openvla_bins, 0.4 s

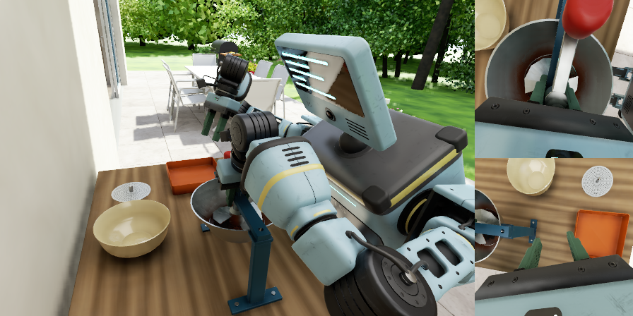R -82 -73 831, -35 92 14, -62 -35 70, 50. L 0 98 641, -15 71 69, 94 -11 32, 28. Base. Camera 544, 4 -90 -43

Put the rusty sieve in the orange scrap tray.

128 128 128 128 128 128 116 129 120 124 128 128 128 0 128 128 128
